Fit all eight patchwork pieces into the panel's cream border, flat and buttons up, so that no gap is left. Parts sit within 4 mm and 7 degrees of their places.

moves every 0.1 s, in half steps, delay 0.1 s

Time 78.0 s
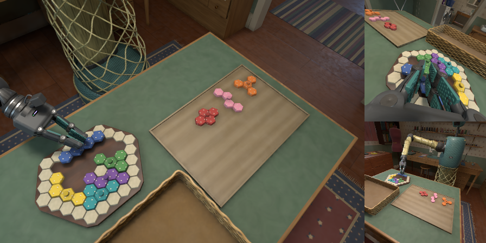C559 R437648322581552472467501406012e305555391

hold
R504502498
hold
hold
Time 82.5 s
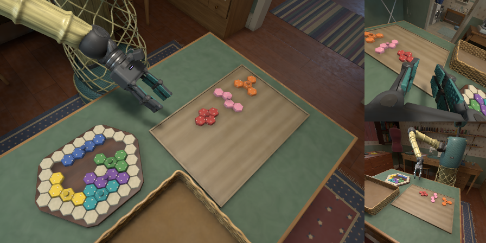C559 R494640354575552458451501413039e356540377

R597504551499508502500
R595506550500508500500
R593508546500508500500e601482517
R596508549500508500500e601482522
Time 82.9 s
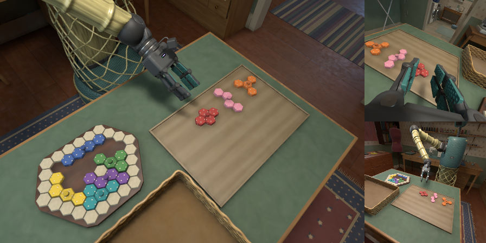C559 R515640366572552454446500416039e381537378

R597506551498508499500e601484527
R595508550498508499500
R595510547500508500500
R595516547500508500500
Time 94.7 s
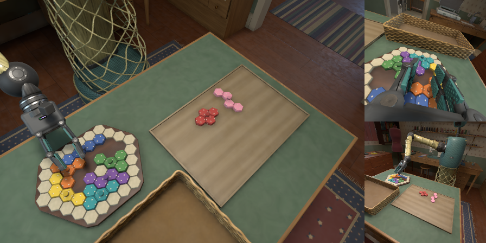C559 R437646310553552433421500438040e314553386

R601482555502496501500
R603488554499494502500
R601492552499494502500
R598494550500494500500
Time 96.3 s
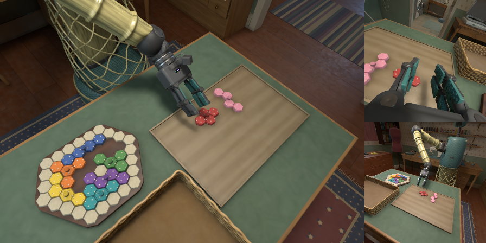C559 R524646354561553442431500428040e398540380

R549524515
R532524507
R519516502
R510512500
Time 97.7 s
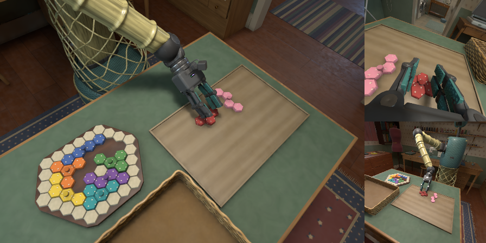C559 R532654357562553442432500427040e406547380

R500514500
hold
hold
R503504500499500502469
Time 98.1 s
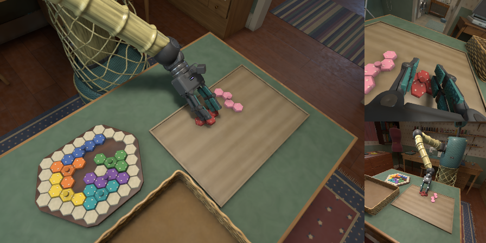C559 R531657357562553442432500427040e407549379

hold
hold
hold
hold
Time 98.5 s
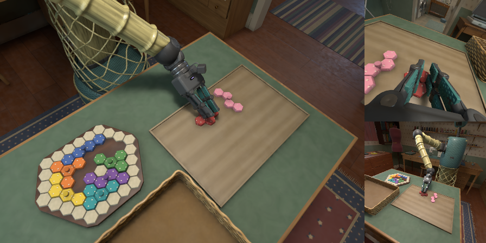C559 R531657357562553442432499427013e407548379

hold
R501504498500500500496
R501504498500500500504
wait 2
R501490498e485472503
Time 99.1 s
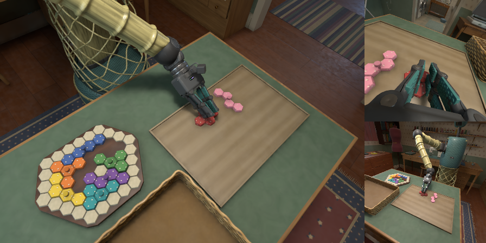C559 R531657357562553442432499427013e407549379

R497476498
R480464490502504501500
R459462481502508501500
R436466471500510500500
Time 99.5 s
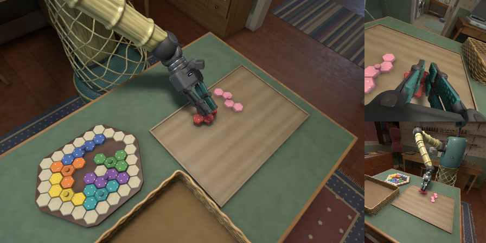C559 R528651355561553441431500428013e405544380

R420476463500514500500
R413482459500516500500e411468495
R412486460500516500500e414472497
R412492460500516500500
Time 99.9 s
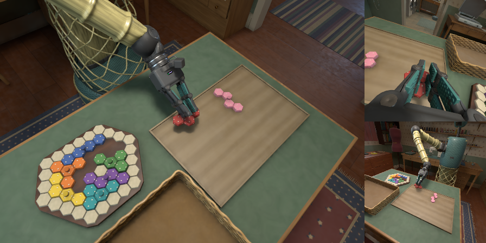C559 R508644347554553435423500436013e386538378

R410494459500516500500
R409500458500516503500
R410500459500516503500
R410502459500516500500
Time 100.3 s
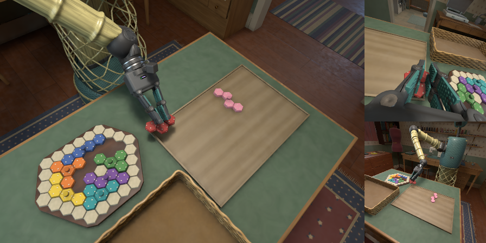C559 R490643339547553430417499444013e374537377

R409504461500516500500e408500505
R409508458499516502500e411498507
R414510461499516502500e416504508
R424512467500514500500e420508509
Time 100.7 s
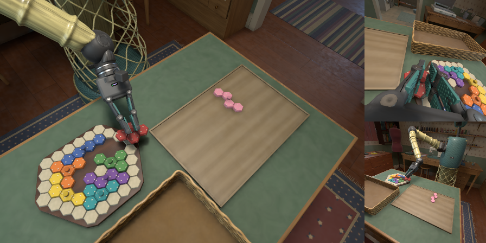C559 R468643330538553424411499455013e354539378

R435514470500512500500
R453514476500510500500
R468516483499508502500
R485516491
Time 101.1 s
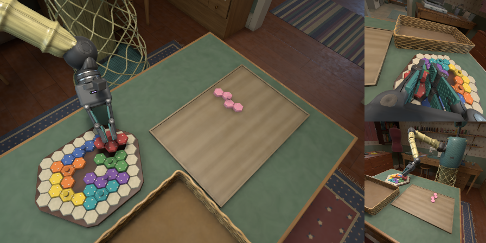C559 R457645325533553422408500461013e347541378

R494512495
hold
R501504498
hold
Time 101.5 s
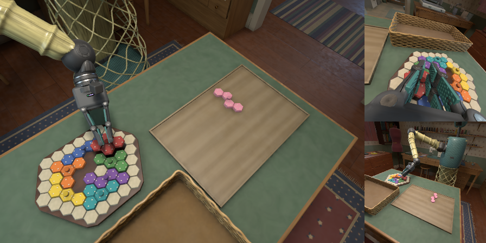C559 R455647324532553421407499462013e345543378

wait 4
R503502500
hold
R503502500
hold
hold
R503506500500500500490
R503510500
R503512500
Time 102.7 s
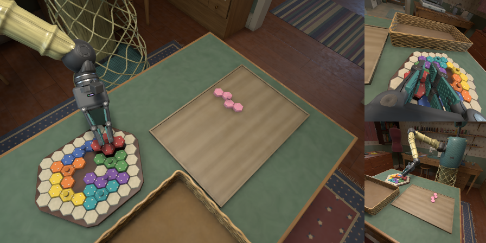C559 R455647325532553421407499462013e346543378

R503514500
R503514500
R501514498
R501516498
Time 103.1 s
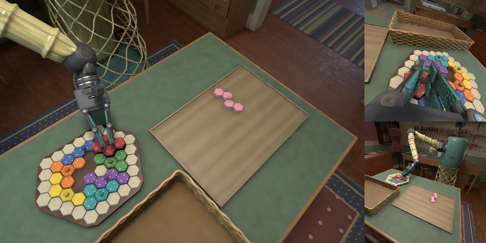C559 R455650325532553421407499462012e347544377

R503516500
R503514500
R503514500
R503514500
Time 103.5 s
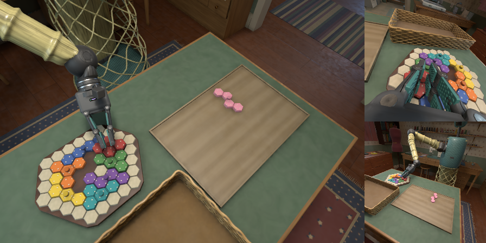C559 R455652324532553421407499462012e347545377

R503516500
R501516498503500500500
R501518498
R501522498
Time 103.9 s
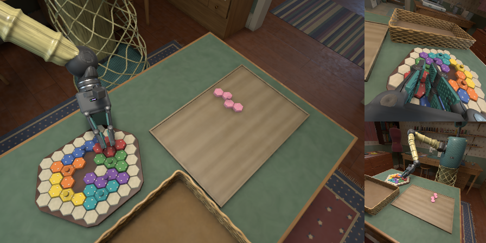C559 R456653325532553421407499462012e348546377

R504506498500500500500
R504500495500500500500
hold
hold
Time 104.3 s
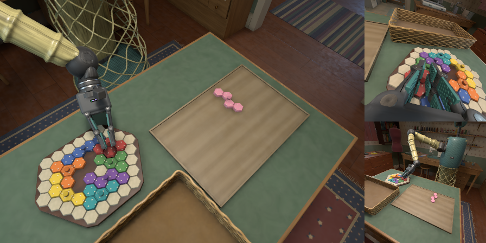C559 R456653325532553421407499462012e348546377

hold
hold
R501502498502500501500
R502498497509500502500
R504494495516500502500
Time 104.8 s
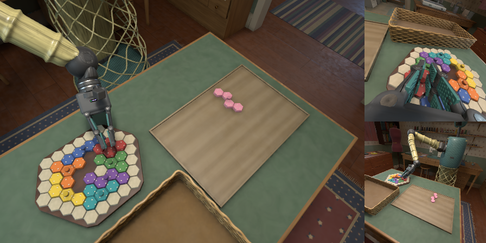C559 R456653325532554422407499462012e347545377

R504494495519500505500
R504496495519500505500
R505498496513500503500
R505500496507500500500
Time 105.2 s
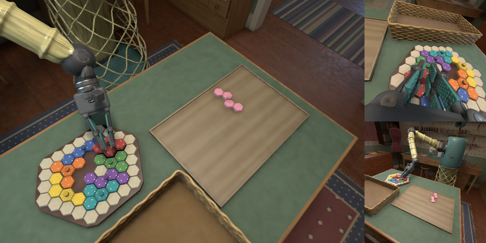C559 R456652324530563429407502462012e348541378

hold
R501504498
hold
hold
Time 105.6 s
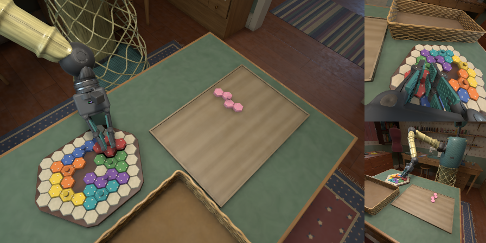C559 R456651323530566431407503462012e348540379

hold
R501502498502498501500
R498504499
R498508499
R501512498
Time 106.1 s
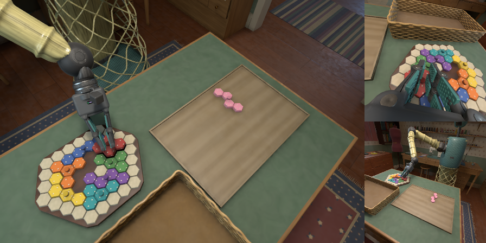C559 R455652323531566432408503461012e347539379

R502514497
R501514498
R502514501
R503512500
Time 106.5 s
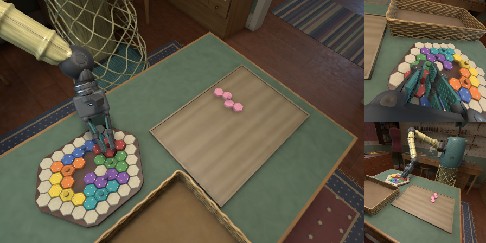C559 R455654323531566432408503462012e348541378

R503510500
R503508500
R501508498
hold
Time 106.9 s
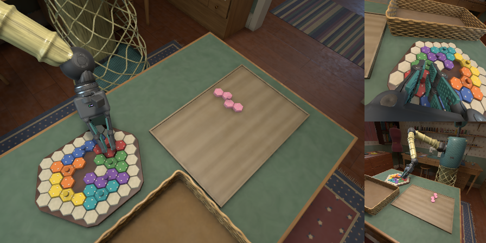C559 R456655323531566431408503461012e348542378

R501508498
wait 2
R501506498
R501504498500500500510
R501504498500500500507
hold
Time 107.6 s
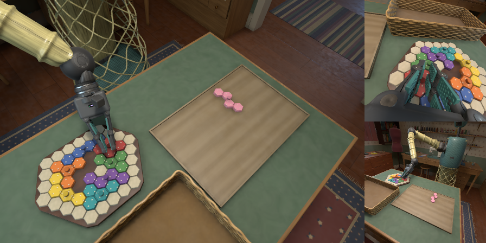C559 R455655323531566431408503461020e348542378

hold
R503500500
R503490500
R506478502500500500520
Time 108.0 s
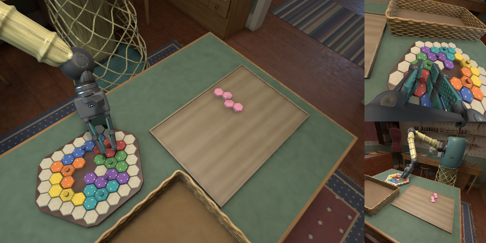C559 R455655323531566431408503461020e348541378

R523466513500496500500
R546464525497490500500
R569468538497484500500
R584478545496482499500
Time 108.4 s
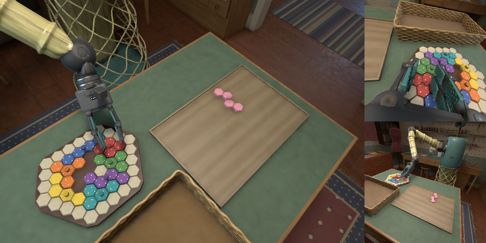C559 R460648326534565432409503458040e349538379

R592484551496480499500e540478503
R594490552496478499500e543480503
R595492553494478498500e542486502
R594496552495478496500
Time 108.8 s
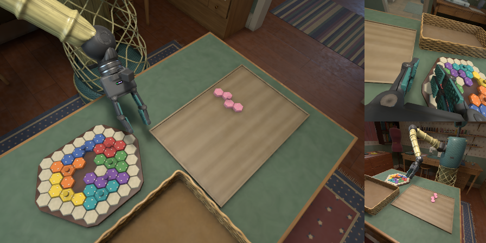C559 R479644337543563436416502445040e361534379

R594498552497478498500
R594498552497478498500
R594502552495478496500
R595504550495478496500
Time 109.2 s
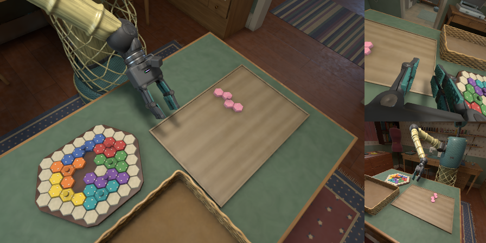C559 R499642348554560441426501433040e375534379

R595506550497478498500e549500505
R595506550497478498500e551500506
R595510550496478495500e549508505
R595512547496478495500e549512505
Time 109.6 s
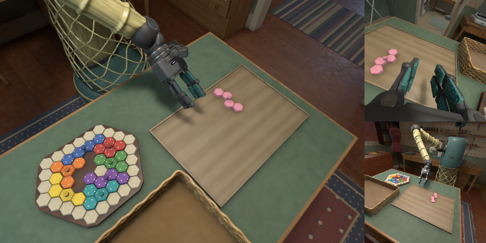C559 R519643360564557449437500422040e390536379

R593516546498478496500
R593518546498480496500
R584520539497482498500
R570522531497486498500
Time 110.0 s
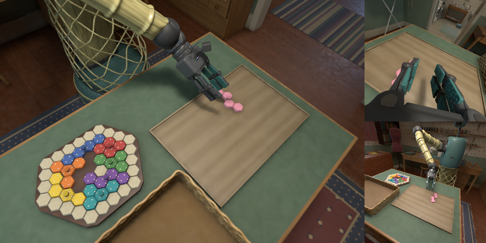C559 R541646371574554459452500413040e408543381

R551522519498490496500
R535522510500492497500
R522520501
R513514500
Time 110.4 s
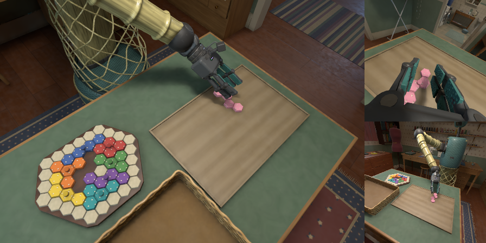C559 R551649375577553464457500410040e413547382

hold
hold
hold
hold
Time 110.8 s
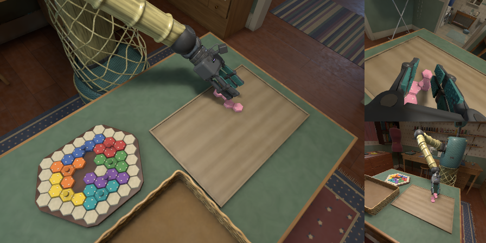C559 R552650375577552464458500409040e414549382

hold
hold
hold
R501506498
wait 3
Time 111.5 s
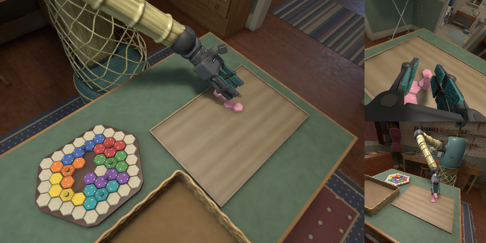C559 R552651375577552464458500409040e414549381

R502516497
R502530497
R502536497
R501532498
R501520498
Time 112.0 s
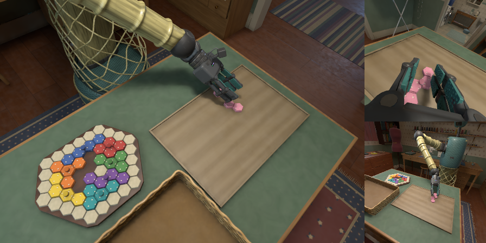C559 R552655375577553464458500409040e414553381

R501514498
hold
hold
R503504500
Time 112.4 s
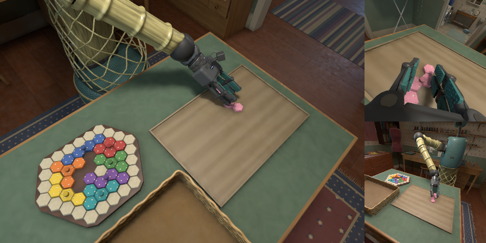C559 R552657375577552464458500409040e414555380

R503504500500500500470
hold
hold
hold
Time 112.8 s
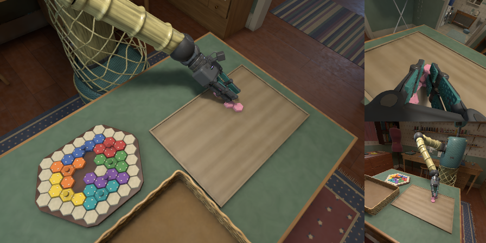C559 R552657375577552464458500409013e414555380

R503504500500500500495
hold
hold
hold
R500488497e486468502
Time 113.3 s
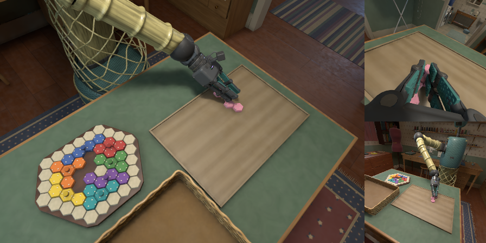C559 R552657375578552464458500409013e414555380

R495472494500502500500
R475462483500506500500
R453462469499512502500
R430466454500516500500
